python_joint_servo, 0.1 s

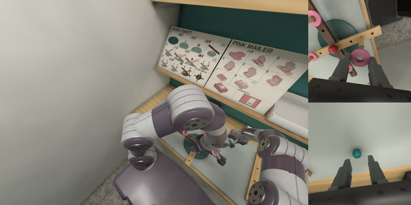R joints -5 49 30 62 -2 22 6, 609 -149 66, 31 1 -95, -1 100 1, 38. L joints -41 2 37 108 -15 35 115, 311 15 194, 7 13 -99, -88 48 0, 42. Torso joints 801. Base. Camera -1 54 815, 47 46 -75, 70 -72 0
right.servo_j([-0.080, 0.849, 0.523, 1.081, -0.043, 0.378, 0.106])
right.gripper.move(0.038)
left.servo_j([-0.718, 0.035, 0.649, 1.886, -0.256, 0.618, 2.003])
left.gripper.move(0.042)
torso.move(0.801)
base.move(0.000, 0.000, 0.000)

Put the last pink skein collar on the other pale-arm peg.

left.servo_j([-0.739, 0.054, 0.669, 1.880, -0.265, 0.585, 2.029])
left.gripper.move(0.032)
